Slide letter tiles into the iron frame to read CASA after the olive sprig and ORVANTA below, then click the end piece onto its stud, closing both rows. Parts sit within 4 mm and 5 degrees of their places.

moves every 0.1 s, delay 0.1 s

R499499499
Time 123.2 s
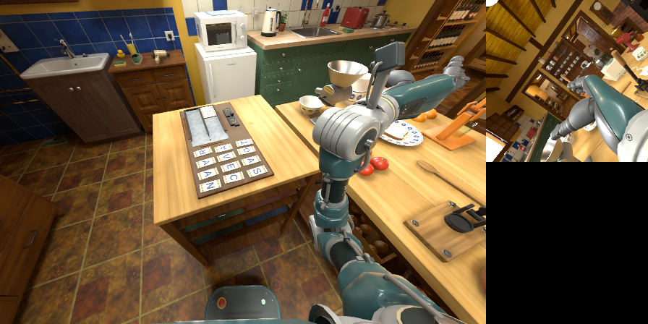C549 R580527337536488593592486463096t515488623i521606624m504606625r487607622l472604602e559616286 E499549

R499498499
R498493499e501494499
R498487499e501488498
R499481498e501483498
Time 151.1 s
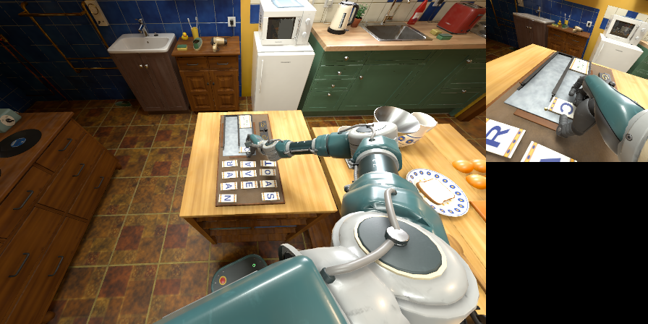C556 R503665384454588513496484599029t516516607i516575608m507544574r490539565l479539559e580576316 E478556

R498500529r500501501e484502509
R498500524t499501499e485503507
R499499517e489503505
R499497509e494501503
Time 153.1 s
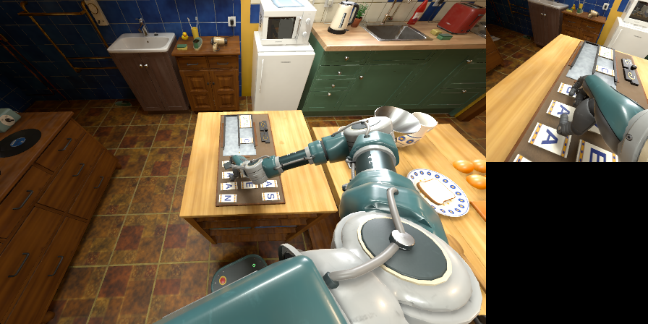C556 R483661344454589496491500600026t516518607i516575608m507544574r490540566l479539560e578575318 E478556

hold
hold
hold
hold
R499505499501500500500
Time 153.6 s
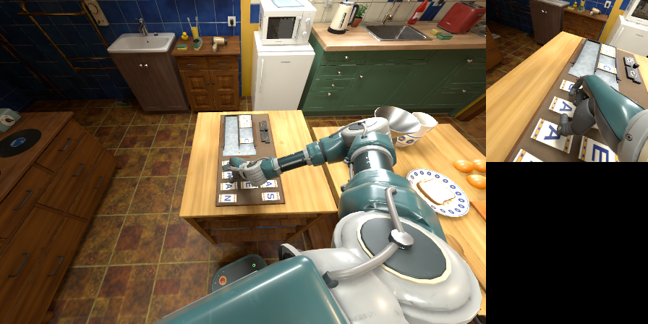C556 R483662343455589495491501600026t516518607i516575608m507544574r490540566l479539560e577575319 E478556

R499511499
R499513499e495505501
R499511499
hold
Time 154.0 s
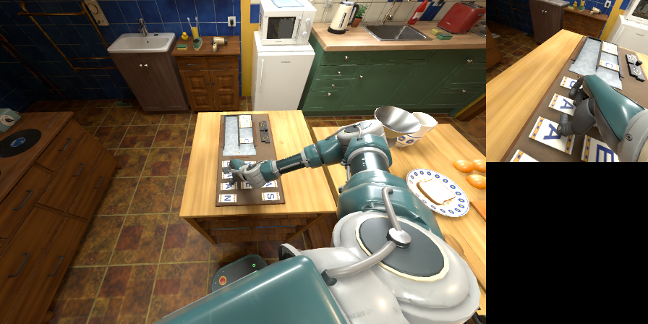C556 R482666344454589495490500600026t516518607i516575608m507544574r490540566l479539560e576578319 E478556

R500505498
Rt499499500
hold
Rt499503500i500497500
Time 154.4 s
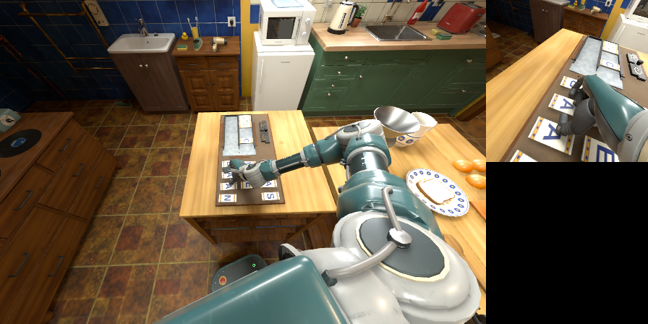C556 R482666344455589494490501600026t517518606i516575608m507544574r490540566l479539560e575577319 E478556

Rt499505500i500495500
hold
Ri501495500
R500504499i500495500
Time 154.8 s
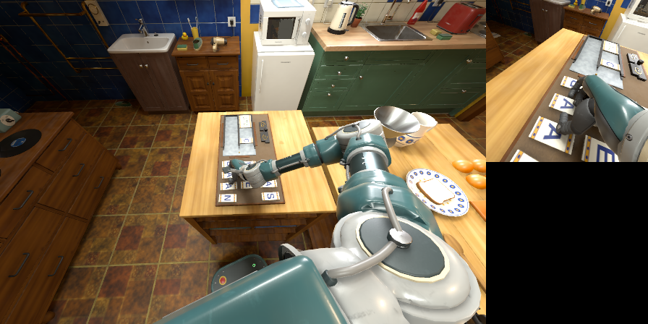C556 R482666344455589494490502600022t518520606i517571608m507544574r490540566l479539560e575577319 E478556

Rt499503500i501495500
Rt498498500i500495500
Rt498502500i500499499
Rt499505499i501497498m500500499r500500498l500500498
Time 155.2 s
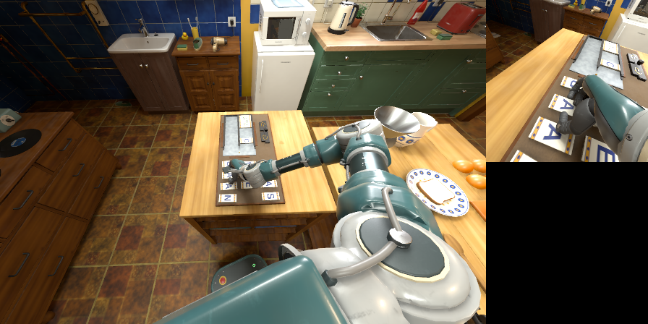C556 R482666344455589494490501600020t518520606i517566608m507544574r490540566l479539560e575577319 E478556

Ri501497498m500500497r500500497
R500503499t499506499i501494498l501500497
R500500499m500500497r500500497
R500495499t498506498i501492497m500500497r500500497l501501498
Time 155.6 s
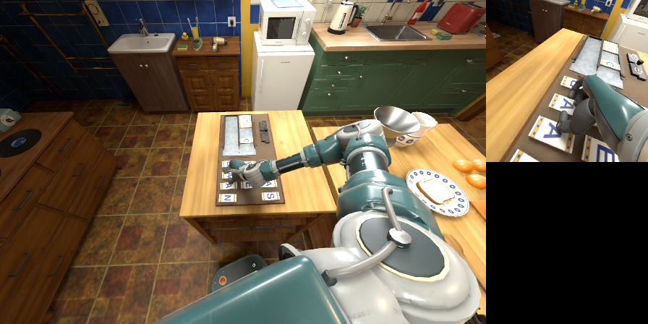C556 R482666344455589494490501600018t519523607i518568608m507544571r490540563l479539558e575578319 E478556

R500487501i501491497m500500497l500500498
R503480504501501501500t499504498i501493498m500500497r500500497l500500498
R511482515500501505500t500502498i501495498m500500497l500500498
R519489528500501509500m500500497r500501498l500501498
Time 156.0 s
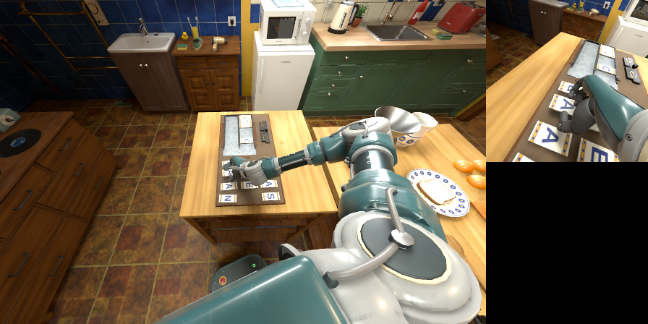C556 R484661345453588495491501600018t517523607i517568608m507544567r490540560l479540555e578575318 E478556

R524495536500501509500t500503498m500501498e517492491
R525498538500501506500r499502499
R524500539500502500500t499502498
R524501538500502495500m500500501
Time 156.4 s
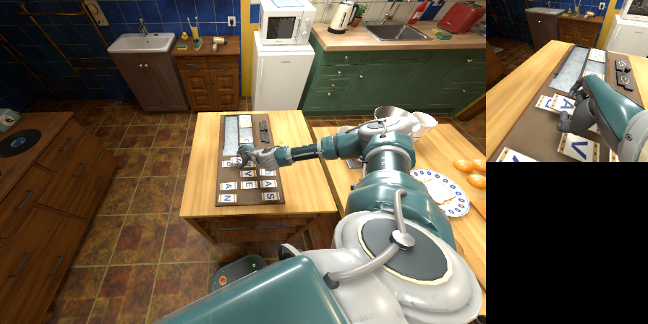C556 R493659361445583496493500600018t518523607i517568608m507545565r490541558l479541553e584571315 E478556

R521502532501502492500t499503498i500494497
R517503526501502492500t499502499i500495498
R511504516500501494500t500503499i501494498m500500499e490491509
R506504508t500502498i501495498e493494506
